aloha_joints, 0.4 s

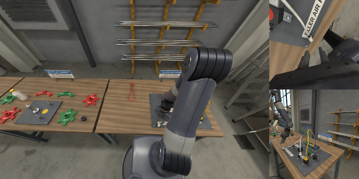R joints 8 36 119 5 47 -146, 278 -13 88, -37 12 -92, -68 -71 18, 32. Torso joints 546. Base. Head 4 50. Camera 17 159 767, 64 4 -76, 7 -100 0
[0.135, 0.634, 2.083, 0.096, 0.821, -2.553, 0.29, 0.546, 0.000, 0.000, 0.000, 0.067, 0.871]

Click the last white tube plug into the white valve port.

[0.186, 0.794, 2.021, 0.119, 0.776, -2.611, 0.29, 0.546, 0.000, 0.000, 0.000, 0.068, 0.871]
